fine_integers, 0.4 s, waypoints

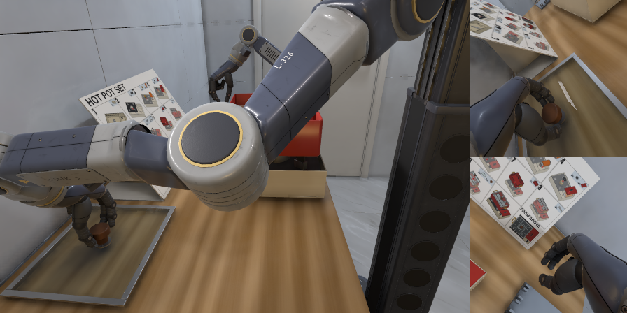R 463 -347 143, 0 0 -100, 96 26 0, 14, tips 15 32 125, 24 61 126, 6 61 125, -10 40 66, -22 39 60. L 560 286 43, 0 -1 -100, -9 100 -1, 41, tips 16 -18 124, 25 -74 125, 6 -74 125, -10 -41 59, -22 -40 53. Base. Camera 190 653 399, 21 -88 -43, -98 -21 -5
46347,-34734,14252,-19031,-24953,30,1423,1467,3192,12486,2354,6101,12556,583,6129,12540,-1011,4024,6593,-2175,3880,5979,56041,28645,4295,-1416,31365,-80,4053,1561,-1829,12419,2458,-7372,12543,635,-7392,12548,-952,-4066,5880,-2161,-4005,5309,0,0,0

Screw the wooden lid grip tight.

46355,-34745,14243,-19027,-24949,30,1458,1468,3139,12489,2351,6195,12559,581,6133,12538,-1014,4028,6591,-2152,3874,5983,56073,28722,4240,-4417,31098,120,4270,1460,-1820,12422,2358,-7572,12543,636,-7610,12550,-946,-4003,6509,-2173,-3998,5724,0,0,-1
